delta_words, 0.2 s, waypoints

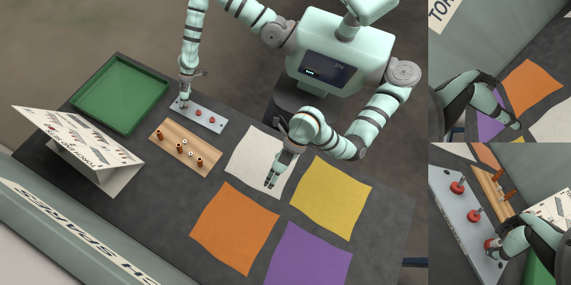R -114 982 662, -5 100 -1, -23 -2 -97, 34, tips 13 16 105, 18 63 105, 4 63 105. L 205 761 256, 0 100 0, 47 0 88, 81, tips 13 10 103, 18 -89 104, 3 -89 105. Base. Camera 1028, 2 91 42, 100 -2 0

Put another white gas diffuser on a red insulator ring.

R up 21 tipright 1 open 1t500500500i500500500m500500500 L right 0 tipaway 0
